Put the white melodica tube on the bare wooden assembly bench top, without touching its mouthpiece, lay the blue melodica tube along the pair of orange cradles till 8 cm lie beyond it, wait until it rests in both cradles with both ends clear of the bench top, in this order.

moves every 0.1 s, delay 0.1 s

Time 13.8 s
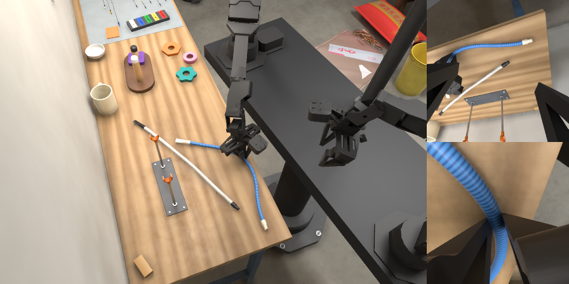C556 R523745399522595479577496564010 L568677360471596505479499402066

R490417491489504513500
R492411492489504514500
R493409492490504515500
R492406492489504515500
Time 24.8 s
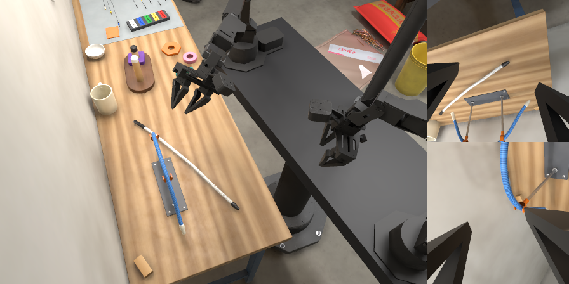C556 R473669390447570451568569526046 L568677360471595506479499402066

done
